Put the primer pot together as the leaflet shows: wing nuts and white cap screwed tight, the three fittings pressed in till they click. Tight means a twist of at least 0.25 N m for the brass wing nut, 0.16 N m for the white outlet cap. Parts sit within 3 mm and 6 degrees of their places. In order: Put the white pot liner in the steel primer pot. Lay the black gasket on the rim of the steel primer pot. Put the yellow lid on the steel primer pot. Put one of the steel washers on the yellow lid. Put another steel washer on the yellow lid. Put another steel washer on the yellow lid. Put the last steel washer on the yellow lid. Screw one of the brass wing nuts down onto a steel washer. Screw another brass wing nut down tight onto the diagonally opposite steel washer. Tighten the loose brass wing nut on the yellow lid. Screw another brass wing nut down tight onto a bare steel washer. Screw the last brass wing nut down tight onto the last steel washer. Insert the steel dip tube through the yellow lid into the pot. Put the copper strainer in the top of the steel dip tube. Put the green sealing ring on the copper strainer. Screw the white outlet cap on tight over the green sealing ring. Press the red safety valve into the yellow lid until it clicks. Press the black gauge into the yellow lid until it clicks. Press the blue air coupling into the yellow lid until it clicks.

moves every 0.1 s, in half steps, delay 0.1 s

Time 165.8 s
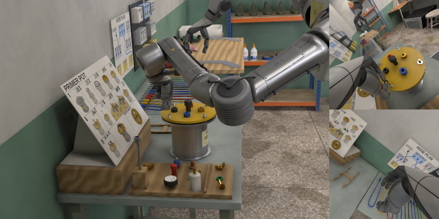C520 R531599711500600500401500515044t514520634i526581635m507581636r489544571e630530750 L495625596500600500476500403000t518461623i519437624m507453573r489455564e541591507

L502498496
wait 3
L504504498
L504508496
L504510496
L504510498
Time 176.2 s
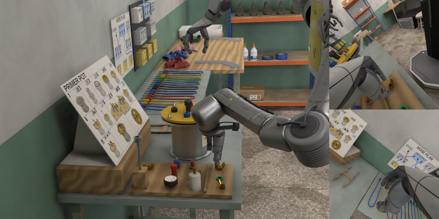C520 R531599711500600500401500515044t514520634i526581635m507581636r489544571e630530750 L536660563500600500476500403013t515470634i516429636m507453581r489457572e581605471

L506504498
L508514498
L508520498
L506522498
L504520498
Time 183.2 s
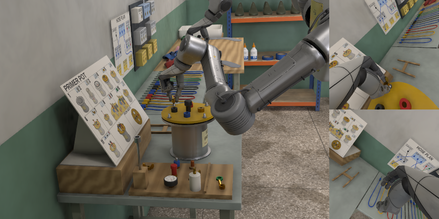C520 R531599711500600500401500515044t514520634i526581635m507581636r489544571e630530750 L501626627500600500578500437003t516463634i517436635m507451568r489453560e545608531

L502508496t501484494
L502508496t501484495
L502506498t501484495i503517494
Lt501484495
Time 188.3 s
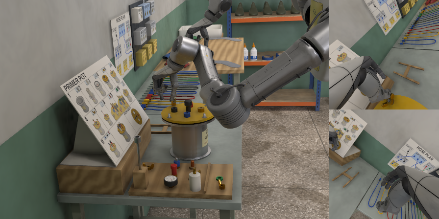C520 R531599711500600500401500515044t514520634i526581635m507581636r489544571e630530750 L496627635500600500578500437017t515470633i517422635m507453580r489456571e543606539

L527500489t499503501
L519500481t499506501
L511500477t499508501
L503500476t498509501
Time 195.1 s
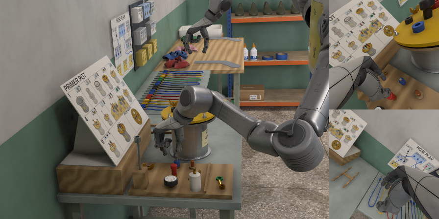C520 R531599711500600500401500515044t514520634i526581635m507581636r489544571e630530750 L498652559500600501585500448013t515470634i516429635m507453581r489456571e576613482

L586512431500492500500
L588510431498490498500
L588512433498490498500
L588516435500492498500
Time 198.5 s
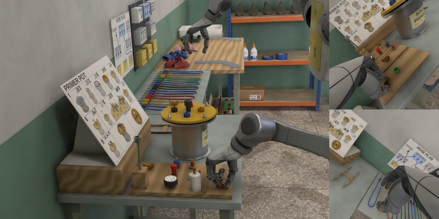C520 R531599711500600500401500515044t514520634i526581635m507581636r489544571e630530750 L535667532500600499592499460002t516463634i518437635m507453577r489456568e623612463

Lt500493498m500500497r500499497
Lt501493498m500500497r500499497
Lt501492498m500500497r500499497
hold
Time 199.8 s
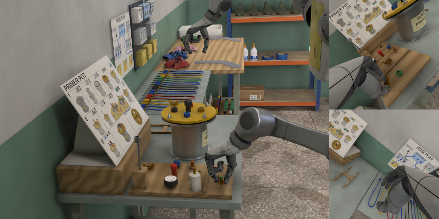C520 R531599711499600500401499515044t514520634i526581635m507581636r489544571e630530750 L534662533500600499592500460003t516463634i517436635m507453569r489454561e620610462

L454474534
L438474545
L423474554
L421476558500498500500t500492498i501508498m500499499
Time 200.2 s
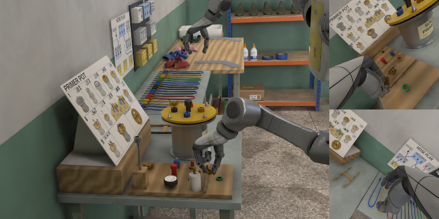C520 R531599711500600500401499515044t514520634i526581635m507581636r489544571e630530750 L524656540500600499592499460003t516463634i517436635m507453569r489454561e607613466

L427478556t501490497i502509497r500499499
L439476549500496502500t501488496i502511496
L454476542502492502500t501487496i502513496
L464474536502488502500t500489497i501511497
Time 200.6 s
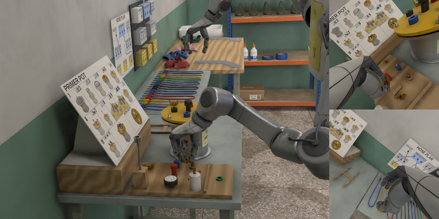C520 R531599711500600500401500515044t514520634i526581635m507581636r489544571e630530750 L507652552501600499592499462003t516463634i517436635m507452568r489453561e588617477

L470472534500486502500t500493498i501507498
L478470533500484500500t500493498
L484468531500480500500t500493498
L492464530500476502500t500493498
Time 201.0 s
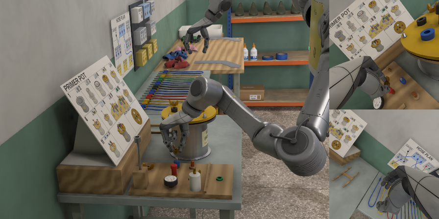C520 R531599711500600500401499515044t514520634i526581635m507581636r489544571e630530750 L501646560501600500596499472003t516463634i517436635m507452568r489453560e579619486

L500460528500472502500t500492498i501508498
L509456525500468500500t500490497i501510497
L517452525498462500500t501488496i502511496e463506556
L527446525498456500500t501487496i502513496
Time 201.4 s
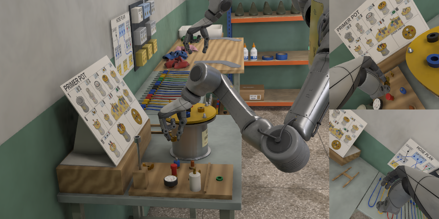C520 R531599711500600500401500515044t514520634i526581635m507581636r489544571e630530750 L500638566500600500600500492003t516463634i517436635m507452568r489453560e572622497

L534440530500452500500t501485495i503515495e449492563
L536446532500458500500t501484494i503516494e402400491
L533456524498466500500t501484494e373318441
L530464510498470498500t501484494i502516494e384296454
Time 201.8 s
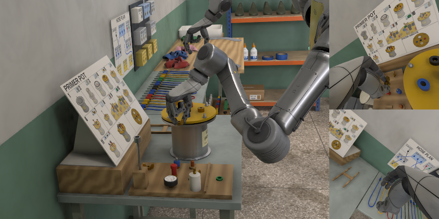C520 R531599711500600500401500515044t514520634i526581635m507581636r489544571e630530750 L506627574499600501597501524002t517462634i518436635m507452568r489453560e559615504

L537466514500470496500t501484494e406316493
L545464522500470494500t501484494e420330528
L545470528500476494500t501484495e442368543
L543478528500484496500t501484495e461410546
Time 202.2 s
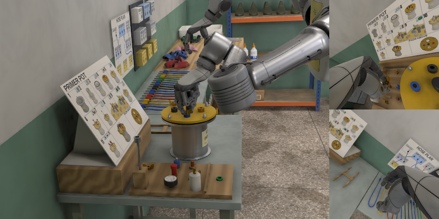C520 R531599711500600500401500515044t514520634i526581635m507581636r489544571e630530750 L513620578499600500589501545002t517462634i518436635m507452568r489453560e538576501

L542490530t501484495e471438549
L542498530t501484494e477458551
L540506530t501484494e481474549
L539512528500500498500t502484494e485486547
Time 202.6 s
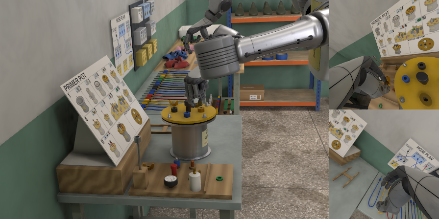C520 R531599711500600500401500515044t514520634i526581635m507581636r489544571e630530750 L522617585499600500586501551002t516462634i518436635m507452568r489453560e531562511

L529520522t501486495i501514495e488484537
L519522513t501491497i501509497m500500499e491478528
L510516505t501490497e495486514
Lt501490497
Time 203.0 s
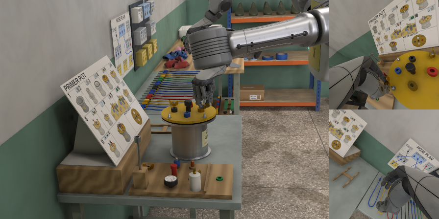C520 R531599711500600500401500515044t514520634i526581635m507581636r489544571e630530750 L528622590500600499586501551002t516462634i517436635m507452568r489453560e528558520

Lt501493498i501506498
Lt500493498m500500501
Lt500493498
L502500500t501493498e498492502
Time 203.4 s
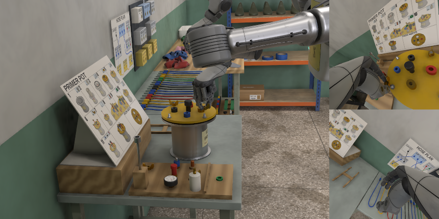C520 R531599711500600500401500515044t514520634i526581635m507581636r489544571e630530750 L528622590500600500586500551003t516463634i517435635m507452567r489453560e528557520

L502504500e498486508
L502506498e498484506
L502506498500500498500e497482510
L502510498e497486510
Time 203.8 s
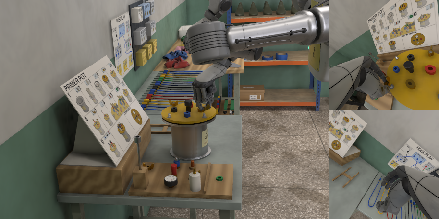C520 R531599711499600500401499515044t514520634i526581635m507581636r489544571e630530750 L528623591500600500586500551003t516462634i517435635m507452568r489453560e528555521

L502508498e497486510
L502508496e498486508
L502506498e496488508
L502506498e498494506
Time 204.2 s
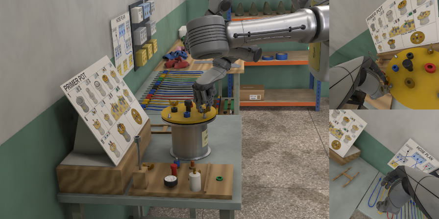C520 R531599711500600500401500515044t514520634i526581635m507581636r489544571e630530750 L528625591501600499586500551003t516462634i517435635m507452568r489453560e527551523

L502506498
L502508496
L502510496t501492498i501509498
L500498498t501490497i501510497
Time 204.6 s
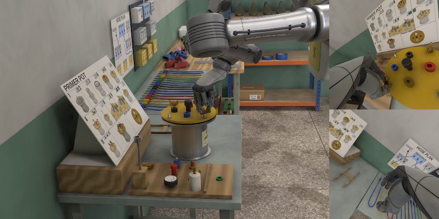C520 R531599711499600500401499515044t514520634i526581635m507581636r489544571e630530750 L528627591501600499586500551003t516463634i518436635m507452568r489453560e527551523

L500496498t501488496i501512496
L502496498t501489497
Lt501489497
Lt501489497i502512496
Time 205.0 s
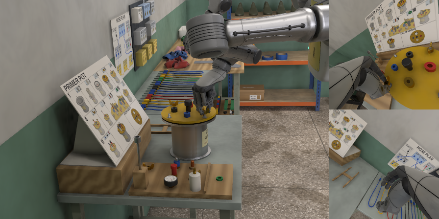C520 R531599711500600500401500515044t514520634i526581635m507581636r489544571e630530750 L528627591501600499586499551002t517462633i517436635m507452568r489453560e527551523

hold
Lt501490497m499500499
L502500498t500494498i501507498
L502502498t500494498m499500500
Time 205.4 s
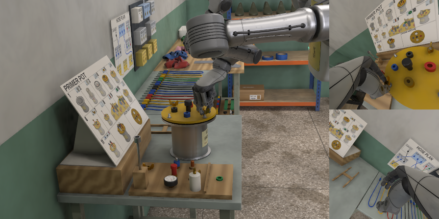C520 R531599711499600500401500515044t514520634i526581635m507581636r489544571e630530750 L528627591501600499586499551002t517462634i517436635m507452568r489453560e527551523

L502504498t500494498m500500501
L502504498t500494498
hold
L502502498
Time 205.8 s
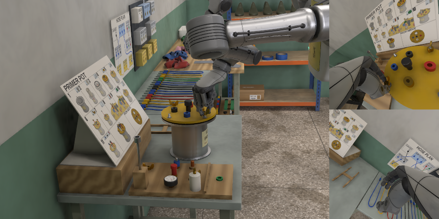C520 R531599711500600500401500515044t514520634i526581635m507581636r489544571e630530750 L528628591501600499586499551002t516462634i517436635m507452568r489453560e527552523

L502504498
L502504498
L502504498
hold
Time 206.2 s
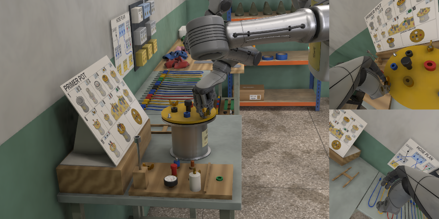C520 R531599711500600500401500515044t514520634i526581635m507581636r489544571e630530750 L528629591501600499586499551002t516462634i517435635m507452568r489453560e527552524

L502502498
L502504498t500492498i501510497
Lt500491497i502512496
Lt500489497i502513496
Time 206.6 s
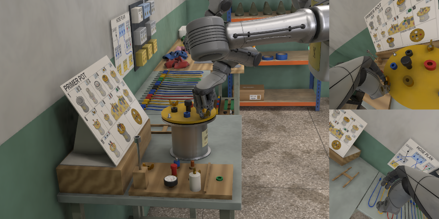C520 R531599711499600500401499515044t514520634i526581635m507581636r489544571e630530750 L528629591501600499586500551002t517462633i517435635m507452568r489453560e527553523

Lt501488497i503515495
L502500498t501486496i503516494
L502498500t501485495i503517494m500500499
L502500498t501485495
Lt501486495
L502502498t501486495
Lt501486495
L502504498t501486495
L502502498t501486495
L502500496t501486496
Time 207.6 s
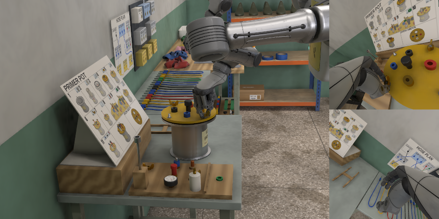C520 R531599711499600500401499515044t514520634i526581635m507581636r489544571e630530750 L528629591501600499586500551001t517461633i517436635m507452567r489453560e527553523

Lt501486496
Lt501486495
L502502498t501485495
L502504498t501485495
Lt501486495
Lt501486495
L498500498t501486495
Lt501486495
L500500500t501485495
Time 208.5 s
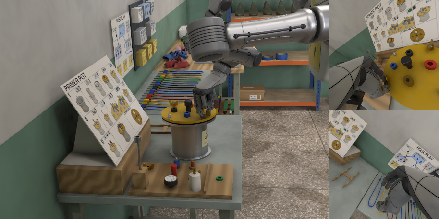C520 R531599711499600500401499515044t514520634i526581635m507581636r489544571e630530750 L528629591501600499586499551001t517462634i517436635m507452567r489453560e527553523

L500498502t501485495
L500498504t501484495
L502496504t501484495
L504496500t501485495
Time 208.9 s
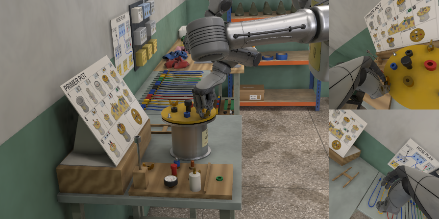C520 R531599711499600500401499515044t514520634i526581635m507581636r489544571e630530750 L528629591501600499586499551002t517462634i517436635m507452567r489453560e527553523

L502498498t501485495
L502502498t501485495
Lt501485495
L502504498t501485495
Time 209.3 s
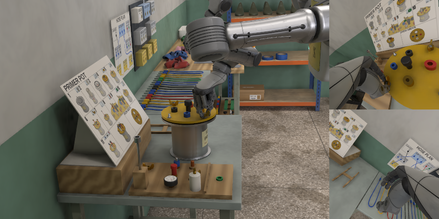C520 R531599711499600500401499515044t514520634i526581635m507581636r489544571e630530750 L528629591501600499586500551001t517461634i517436635m507452567r489453560e527553523

L502504500t501486495
L502502502t501486495
L504500500t501486495
L504500498t501486495
Lt501486495
L502502496t500486495
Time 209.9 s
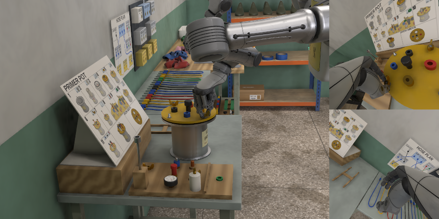C520 R531599711500600500401500515044t514520634i526581635m507581636r489544571e630530750 L528629591501600499586500551001t517461634i517436635m507452567r489453560e527553523

Lt500486495
L504504498t500486495
L504502498t500486495
L504500496t500486496
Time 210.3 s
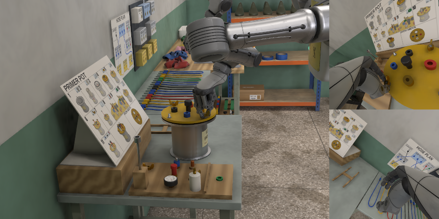C520 R531599711499600500401499515044t514520634i526581635m507581636r489544571e630530750 L528629591501600499586500551001t517461633i517436635m507452567r489453560e527553523

Lt500487496
L502502496t500487496
Lt500486495
L502504496t500486495
L502506496t500486495
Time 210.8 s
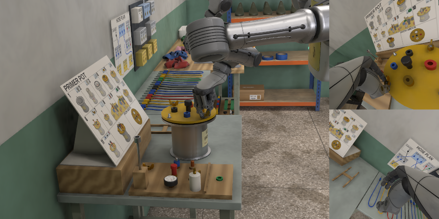C520 R531599711499600500401500515044t514520634i526581635m507581636r489544571e630530750 L528629591501600499586500551001t517461634i517436635m507452567r489453560e527553523

L504504496t500486495
L502500494t500486495
L500502494t500487496
Lt500486495
L502504496t500485496
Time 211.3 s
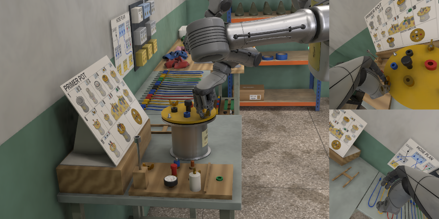C520 R531599711500600500401500515044t514520634i526581635m507581636r489544571e630530750 L528629590501600499586499551001t517462634i518437635m507452567r489453560e527553523

Lt500485495
Lt500485495
L502502494t500485495
L500500494t500485495
Lt500485495
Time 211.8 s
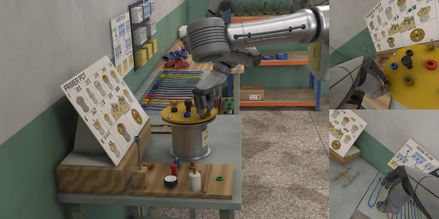C520 R531599711499600500401499515044t514520634i526581635m507581636r489544571e630530750 L528629590501600500586499551001t517462634i518437635m507452567r489453560e527553523

L500498496t500485495
L500498494t500485495
L500500496t501485495
L500502496t501485495
L502504498t501485495
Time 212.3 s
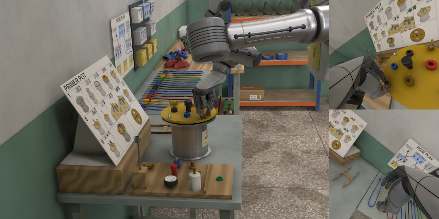C520 R531599711500600500401500515044t514520634i526581635m507581636r489544571e630530750 L528629590501600499586499551002t516463634i518437635m507452567r489453560e527553522

Lt501485495
L500504496t501484495
L498502498t501485495
L498500500t501485495
L498500500t501484495
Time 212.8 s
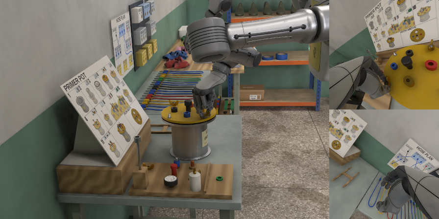C520 R531599711499600500401499515044t514520634i526581635m507581636r489544571e630530750 L528629590501600499586499551002t516463634i518437635m507452567r489453560e527554522

L498498502t501484495
Lt501484495
L502500500t501483494i502515494
Lt501483494
L502502498t501483494
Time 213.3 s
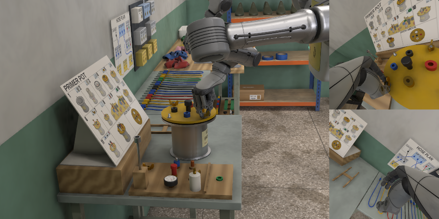C520 R531599711499600500401499515044t514520634i526581635m507581636r489544571e630530750 L528629590501600499586499551002t516463634i517437635m507452567r489453560e527553523

Lt501484495
L500502500t501485495
L500502502t501485495
L500500506t501484495
L502498500t501484495
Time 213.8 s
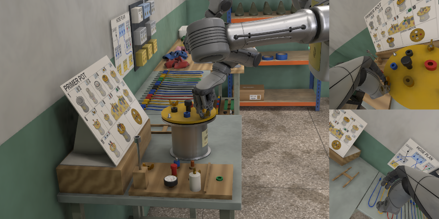C520 R531599711499600500401499515044t514520634i526581635m507581636r489544571e630530750 L528629591501600499586499551002t516462634i517437635m507452567r489453560e527554523

L502500496t501484495
L502502498t501484495
L502502498t501484495
L502504498t501484495
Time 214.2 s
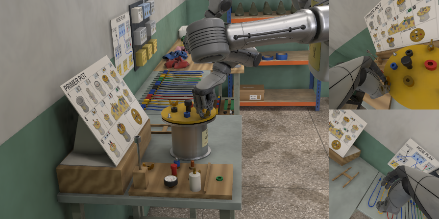C520 R531599711499600500401500515044t514520634i526581635m507581636r489544571e630530750 L528629591501600499586499551001t516462634i517437635m507452567r489453560e527554523

L502504500t501485495
L502500502t501485495
L502500500t501485495
L502502498t501485495
Lt501485495
L502504498t501484495
Lt501485495
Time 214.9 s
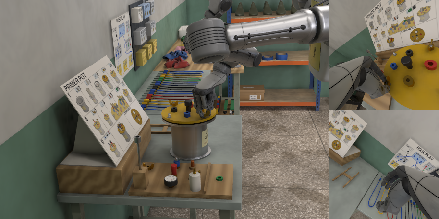C520 R531599711499600500401499515044t514520634i526581635m507581636r489544571e630530750 L528629591501600499586500551001t517462634i517437635m507452567r489453560e527554523

L504502500t501485495
L504500500t501485495
L504502498t501485495
Lt501485495
Lt501485495
L502504498t501485495
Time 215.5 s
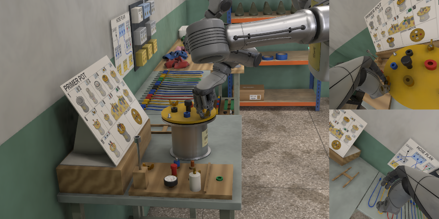C520 R531599711500600500401500515044t514520634i526581635m507581636r489544571e630530750 L528629591501600499586500551001t517462634i517436635m507452567r489453560e527554523

Lt501485495
L506502498t501485495
L504500498t501485495
L502502498t500486495
Lt500486495
L502504498t500486495
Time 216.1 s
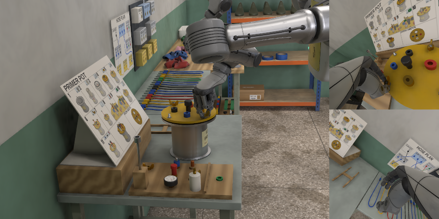C520 R531599711500600500401500515044t514520634i526581635m507581636r489544571e630530750 L528629591501600499586499551001t517461634i517436635m507452567r489453560e527554523

Lt500486495
Lt500486495
L504502498t500486495
Lt500486495
L504502496t500486495
Lt500486495
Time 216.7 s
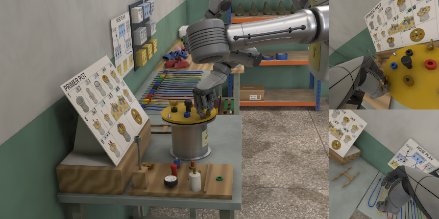C520 R531599711500600500401500515044t514520634i526581635m507581636r489544571e630530750 L528629591501600499586500551001t517461633i517436635m507452567r489453560e527554523

L504504496t500486495
Lt500486495
Lt500486496i503517494
L504500496t500486496
Lt500486496
L502504496t500486495
Lt500486495
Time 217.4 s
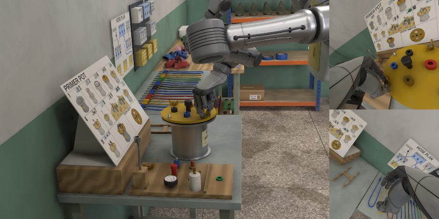C520 R531599711500600500401500515044t514520634i526581635m507581636r489544571e630530750 L528629590501600499586500551001t517461634i517436635m507452567r489453560e527554523

L504506496t500486495
Lt500486495
L504502496t500486495
L504500494t500486495
L502502494t500486495
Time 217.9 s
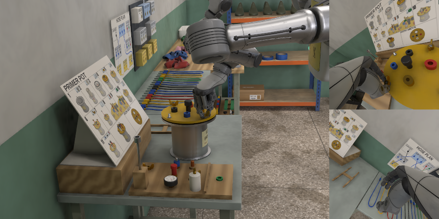C520 R531599711499600500401499515044t514520634i526581635m507581636r489544571e630530750 L528629590501600500586500551001t517461634i517436635m507452567r489453560e527554523

Lt500486495
L502504496t500485495
L502506496t500485495
Lt500485495
